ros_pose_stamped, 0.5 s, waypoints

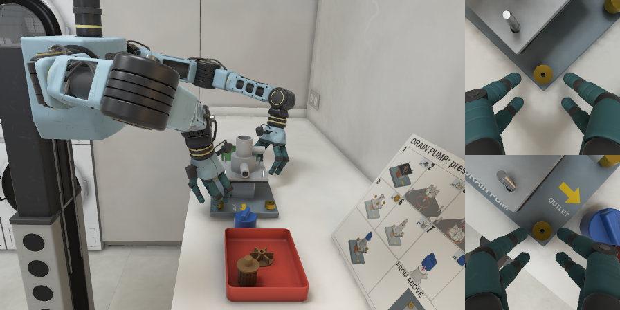R 367 -112 55, 20 18 -96, 68 -73 0, 35, tips 19 -26 131, 19 26 131, -19 26 131, -19 -26 131. L 533 114 55, -18 -18 -97, -71 71 0, 52, tips 19 34 131, 19 -34 131, -19 -34 131, -19 35 131. Base. Camera 377 -920 463, 4 94 -34, 100 -3 4
right_pose: {position: {x: 0.3671, y: -0.1117, z: 0.0550}, orientation: {x: -0.923, y: -0.362, z: -0.125, w: 0.048}}
right_gripper: {position: 0.0354}
right_thumb: {thumb_x: 0.0185, thumb_y: -0.0259, thumb_z: 0.1314}
right_index: {index_x: 0.0186, index_y: 0.0257, index_z: 0.1311}
right_middle: {middle_x: -0.0186, middle_y: 0.0259, middle_z: 0.1310}
right_ring: {ring_x: -0.0186, ring_y: -0.0255, ring_z: 0.1313}
left_pose: {position: {x: 0.5332, y: 0.1142, z: 0.0549}, orientation: {x: 0.378, y: -0.917, z: 0.051, w: 0.120}}
left_gripper: {position: 0.0516}
left_thumb: {thumb_x: 0.0191, thumb_y: 0.0336, thumb_z: 0.1312}
left_index: {index_x: 0.0186, index_y: -0.0342, index_z: 0.1307}
left_middle: {middle_x: -0.0186, middle_y: -0.0341, middle_z: 0.1312}
left_ring: {ring_x: -0.0186, ring_y: 0.0345, ring_z: 0.1313}
base: {forward: 0.0000, left: 0.0000, turn_left: 0.000}

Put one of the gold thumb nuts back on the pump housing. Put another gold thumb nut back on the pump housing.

right_pose: {position: {x: 0.3669, y: -0.1116, z: 0.0479}, orientation: {x: -0.918, y: -0.376, z: -0.119, w: 0.049}}
right_thumb: {thumb_x: 0.0185, thumb_y: -0.0260, thumb_z: 0.1314}
right_index: {index_x: 0.0186, index_y: 0.0256, index_z: 0.1315}
right_middle: {middle_x: -0.0186, middle_y: 0.0262, middle_z: 0.1313}
right_ring: {ring_x: -0.0186, ring_y: -0.0258, ring_z: 0.1314}
left_pose: {position: {x: 0.5316, y: 0.1134, z: 0.0469}, orientation: {x: 0.378, y: -0.917, z: 0.051, w: 0.120}}
left_gripper: {position: 0.0415}
left_thumb: {thumb_x: 0.0191, thumb_y: 0.0270, thumb_z: 0.1312}
left_index: {index_x: 0.0186, index_y: -0.0278, index_z: 0.1308}
left_middle: {middle_x: -0.0186, middle_y: -0.0273, middle_z: 0.1313}
left_ring: {ring_x: -0.0186, ring_y: 0.0278, ring_z: 0.1314}
